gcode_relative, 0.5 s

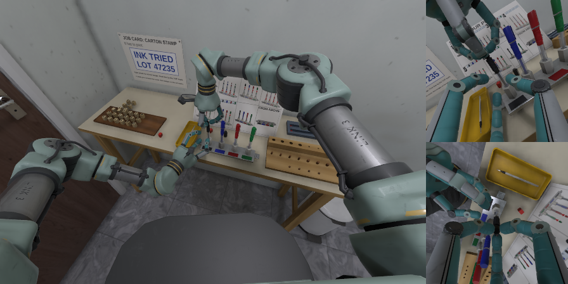R 611 -7 134, 1 0 -100, 88 -48 0, 11, tips 0 -13 132, 13 7 132, -12 7 132. L 575 22 83, 82 -57 0, -57 -82 0, 36, tips 0 26 147, 22 -13 147, -22 -13 147. Base. Camera 106 -3 594, 66 -3 -75, -5 -100 0

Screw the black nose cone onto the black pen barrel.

T1 G91 G1 X-1.1 Y0.3 Z-0.9 A0.0 B0.4 C16.1 S0.0
T1 M100 (thumb) 0.0 3.8 0.2
T1 M100 (index) -4.2 -2.0 0.1
T1 M100 (middle) 3.6 -2.4 0.1
